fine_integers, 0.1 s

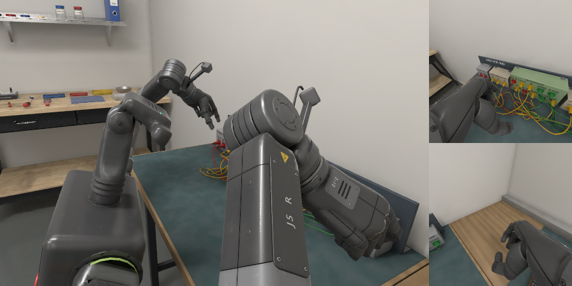R 441 -312 272, 39 27 -88, 57 -82 0, 13, tips 17 27 106, 18 67 108, 6 44 75, -10 40 67, -21 39 60. L 444 301 266, 39 -27 -88, -56 -83 0, 49, tips 15 -3 125, 15 -91 126, 6 -44 74, -10 -40 66, -21 -39 60. Base. Camera 140 -557 531, 31 88 -35, 94 -33 2
44148,-31224,27158,-27789,-8600,-7042,1318,1712,2731,10641,1751,6704,10773,617,4393,7451,-969,4016,6653,-2116,3911,5967,44395,30145,26634,27844,-8454,7064,4881,1493,-333,12480,1485,-9065,12564,585,-4364,7431,-973,-4005,6617,-2132,-3919,5951,0,0,0

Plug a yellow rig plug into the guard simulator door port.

44148,-31235,27150,-27793,-8596,-7042,1364,1698,2693,10619,1674,6727,10761,615,4410,7384,-973,4020,6631,-2097,3910,5981,43841,31312,27224,27856,-8557,7151,4890,1498,-329,12480,1470,-9090,12586,586,-4364,7422,-978,-4006,6618,-2140,-3923,6002,18,-1,-6
